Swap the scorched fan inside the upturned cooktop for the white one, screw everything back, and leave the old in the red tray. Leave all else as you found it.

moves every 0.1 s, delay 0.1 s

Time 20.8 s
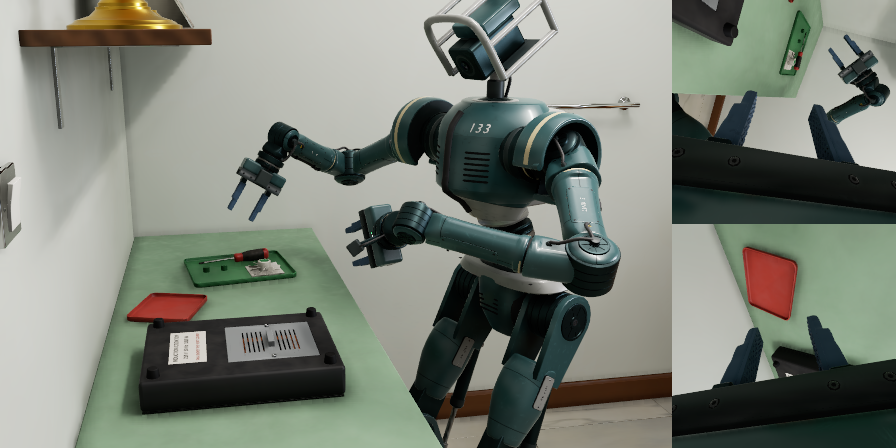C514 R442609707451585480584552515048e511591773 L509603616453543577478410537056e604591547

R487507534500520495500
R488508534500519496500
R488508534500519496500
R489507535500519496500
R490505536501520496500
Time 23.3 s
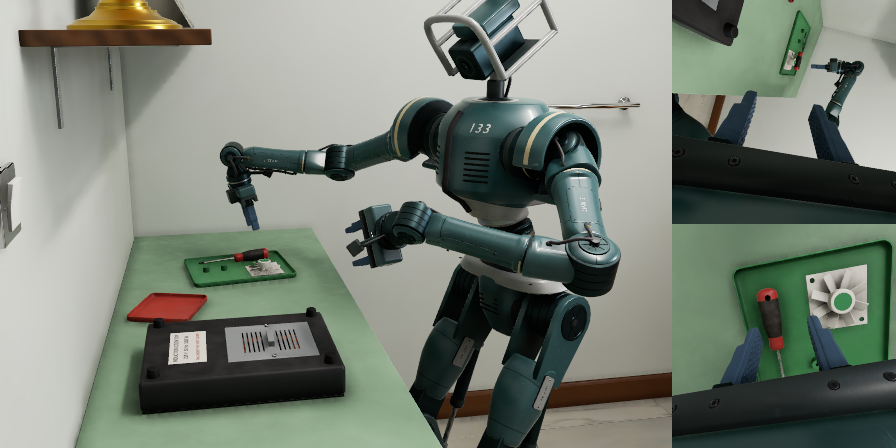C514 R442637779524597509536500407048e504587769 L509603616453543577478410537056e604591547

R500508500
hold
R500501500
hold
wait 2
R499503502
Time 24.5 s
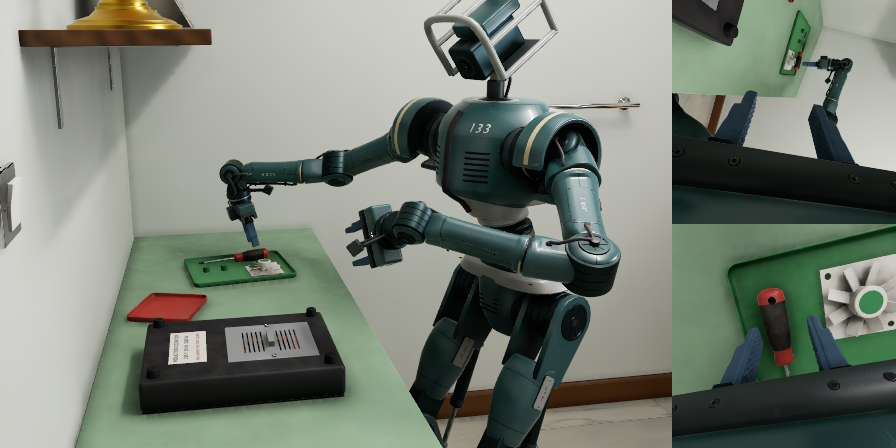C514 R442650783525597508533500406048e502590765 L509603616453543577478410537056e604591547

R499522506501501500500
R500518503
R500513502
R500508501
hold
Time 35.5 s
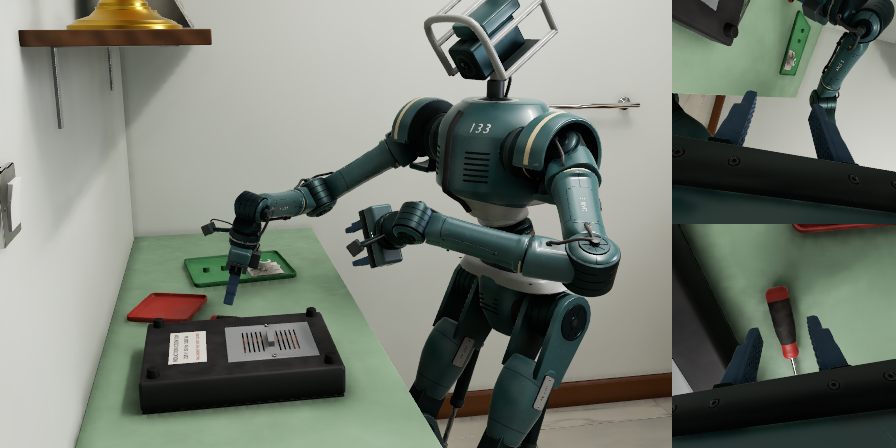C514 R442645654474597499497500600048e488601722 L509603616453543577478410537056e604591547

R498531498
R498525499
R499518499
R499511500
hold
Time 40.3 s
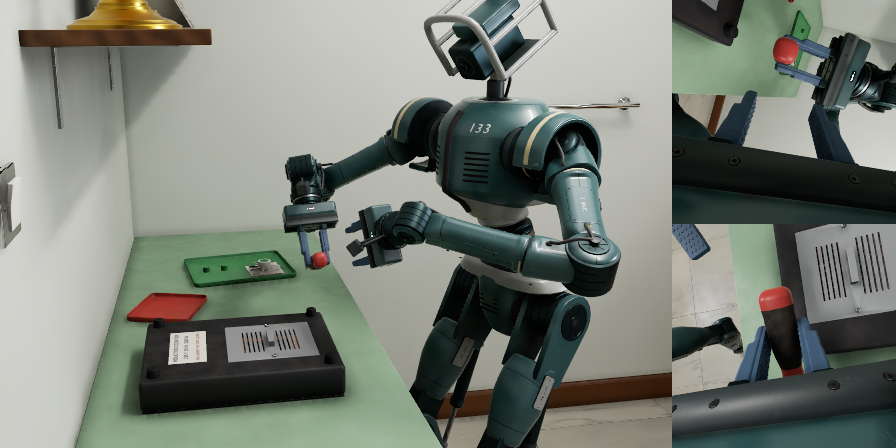C514 R494617631519582446404505474029e487596732 L509603616453543577478410537056e604591547

R518490494496483502500
R513493496498488501500
R508496498499493500500
R504498499500497500500
R501499499500499500500
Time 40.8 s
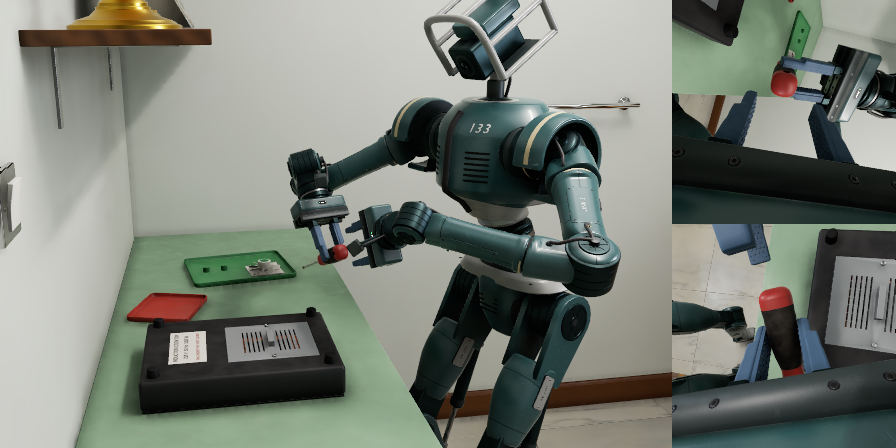C514 R501613629530580448414500450029e486595727 L509603616453543577478410537056e604591547

R500499500
hold
hold
R500500500
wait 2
L498502502
L495504505
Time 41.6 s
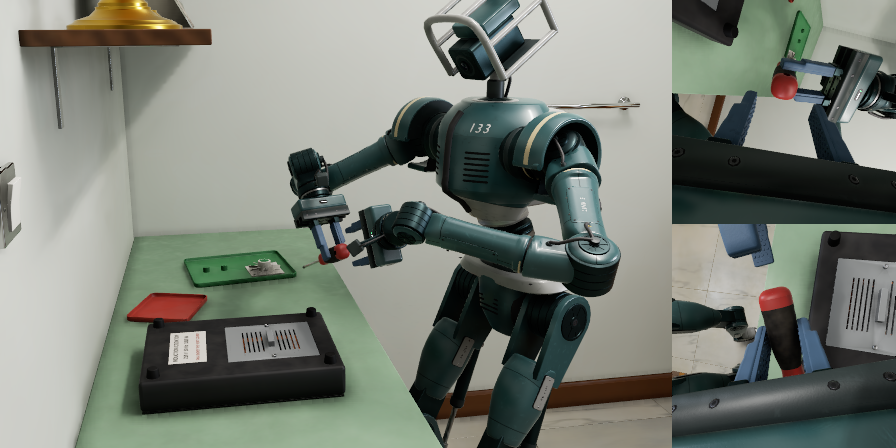C514 R502613628531580449414500449029e486595727 L509603616453543577478410537056e604591547

L491507511
L487509515501500500500
L485511518
L485512520
L487510520
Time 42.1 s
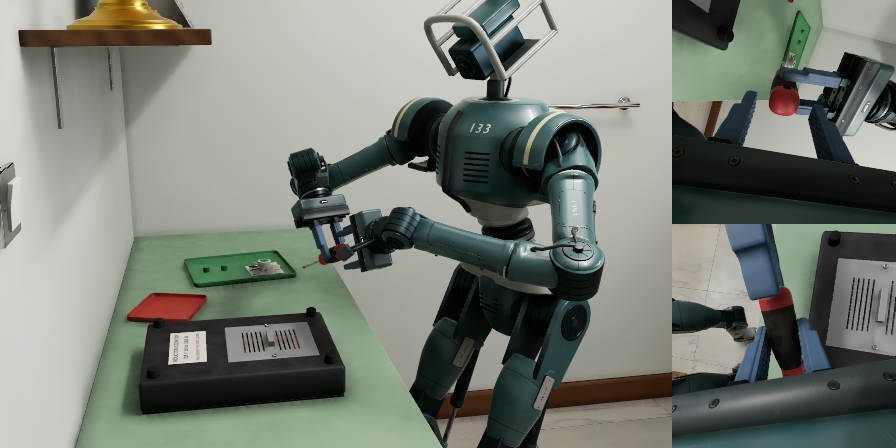C514 R502613628531580449414500449029e486595727 L505607621454542578478409536056e597594550

L488510519
L489509518
L490509516
L493507512
L495504508
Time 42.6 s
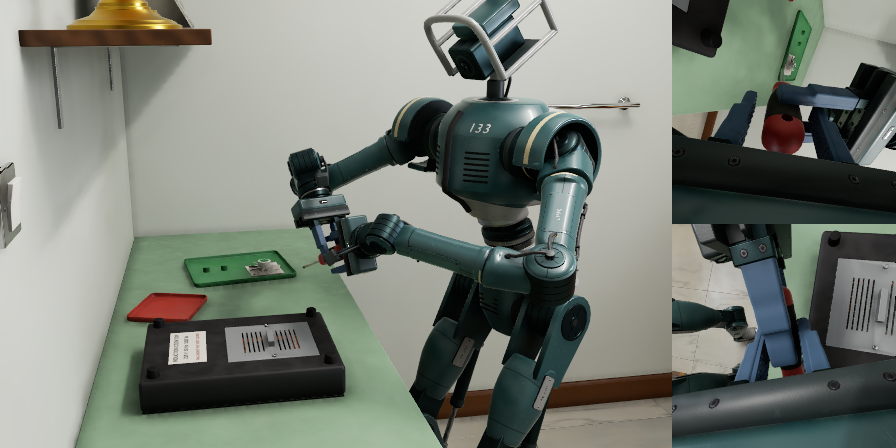C514 R502613628531580449414500449029e486595727 L498612632454542578478409536056e589598554

L498502504
hold
hold
L500500500500500500460
L500500500500500500460
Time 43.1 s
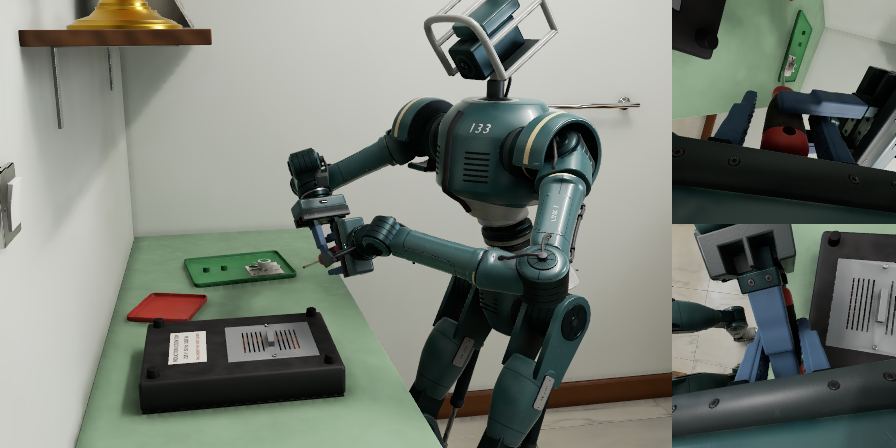C514 R502613628531580449414500449029e486595727 L497614634453542578478409536056e587599555

L500500500500500500460
L500500500500500500460
L500500500500500500462
hold
hold
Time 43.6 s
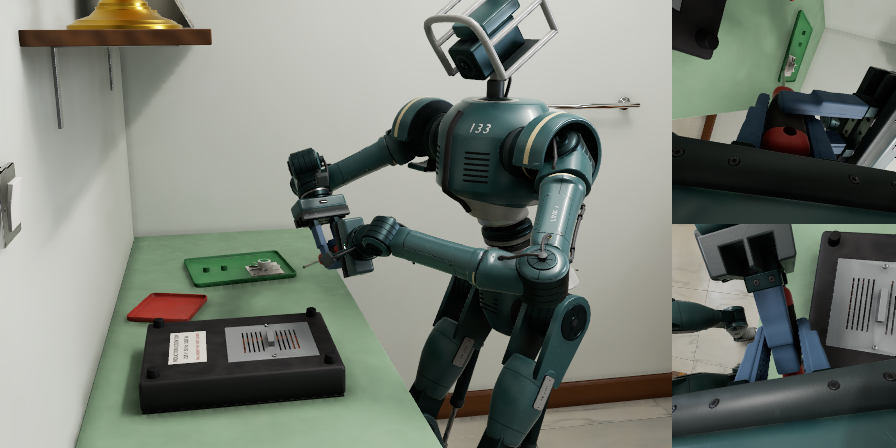C514 R502613628531580449414500449029e486595727 L496614634453542578478409536031e587599555

hold
R500500500500499500521
hold
hold
hold
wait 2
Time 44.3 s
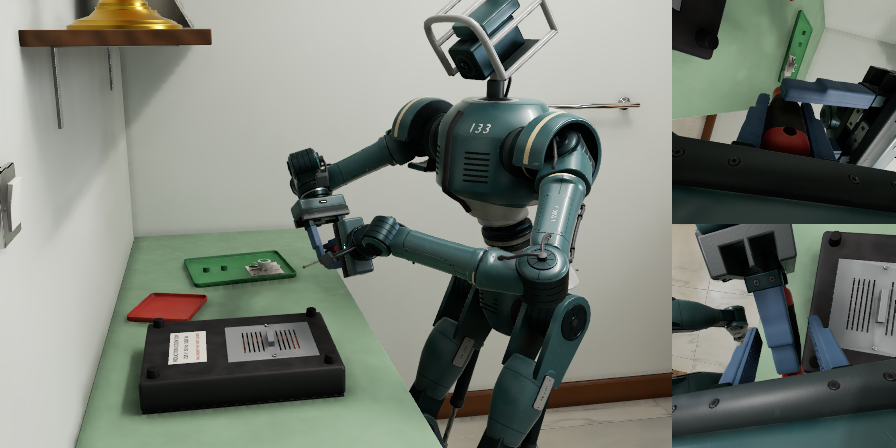C514 R502613628531580449414500448050e486595727 L496614634453542578478409536031e587599555

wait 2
R500498501
R499495503
R496489507
R493483512
R489480517499501500486 L500499499499500500500
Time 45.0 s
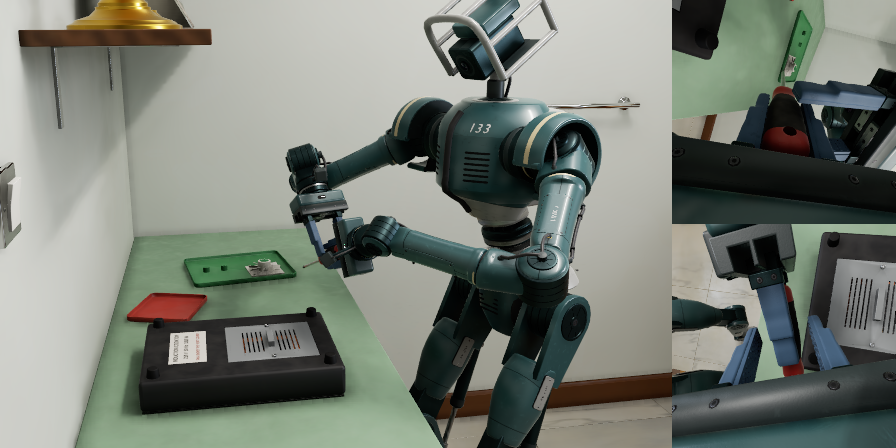C514 R501610630531580449414500448050e485594728 L496614634453542578478409536031e587599555

R484481521497503500500 L498498499498500499500
R477488526496505499500 L496496497496500497500
R470497531494507497500 L493494496493500496500
R466504535492509496500 L490491494490501494500
R465507536492510496500 L488489493487501492500
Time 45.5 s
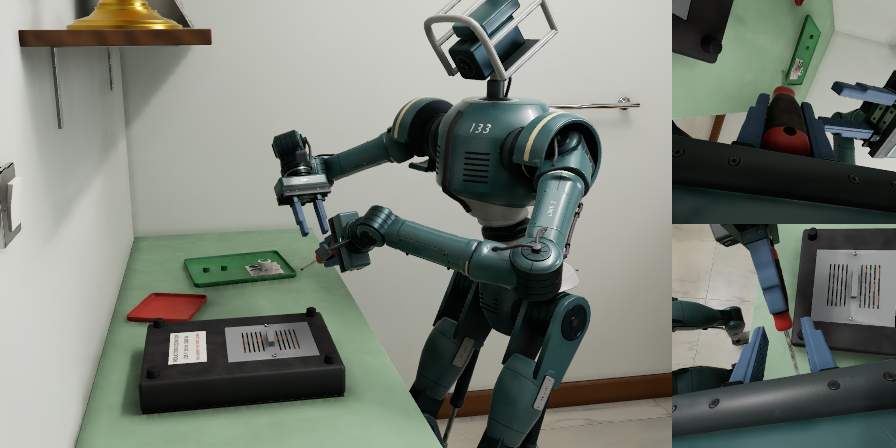C514 R489604643528575441410499456036e487590742 L494612633456550574474413543031e584595555

R466507534492510497500 L487487491485500491500
R467506531492509497500 L487487490485500491500
R473505526493507498500 L486487490485500491500
R482504518496505499500 L486488490485500491500
R490503509498503499500 L486489489484499491500
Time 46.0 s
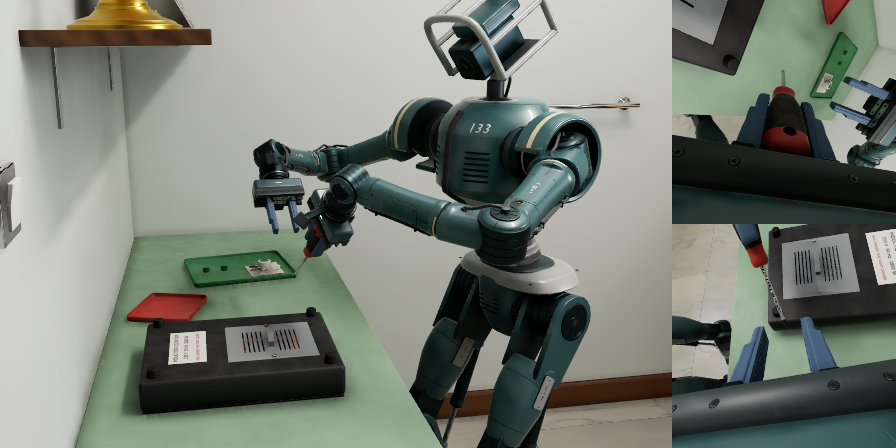C514 R473607660522565427404499470036e498587762 L487605628466574558462433563031e570581556

R496501503 L486493488483500491500
L486498488483500491500
L486502489484500490500
L486505489484500491500
L486506489484500491500
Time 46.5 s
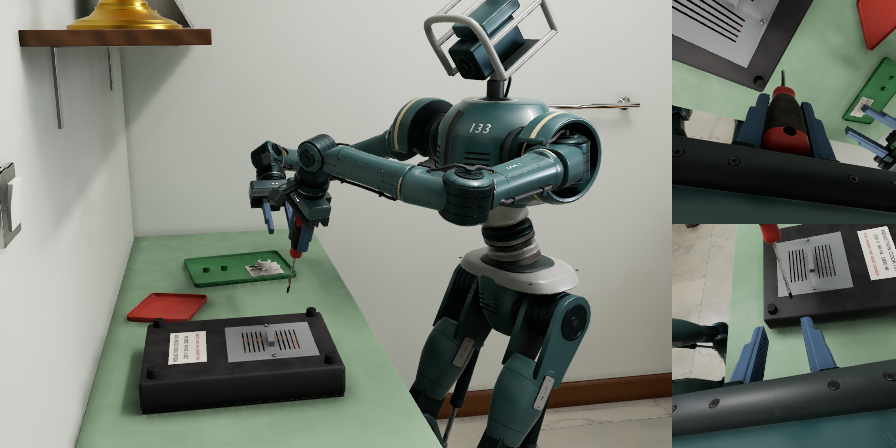C514 R472608661521564426404499472036e499586764 L480603622481592534453461579031e556566565

L487506489484500491500
L488506489485500492500
L489505490486500493500
L490504491488500493500
L492503494491500495500
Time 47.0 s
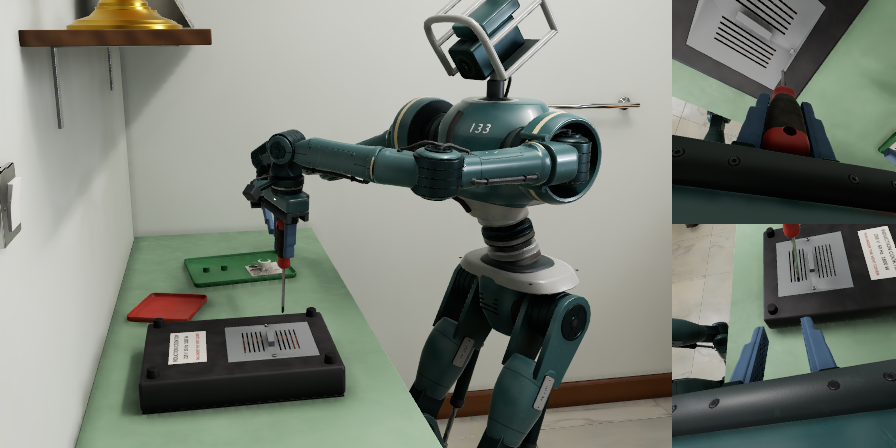C514 R472608661521564426404499472036e499586764 L474606617495600508449491586031e545559580

L495502496495500497500
L498501498497500499500
L499500499
L499500500499500500500
hold
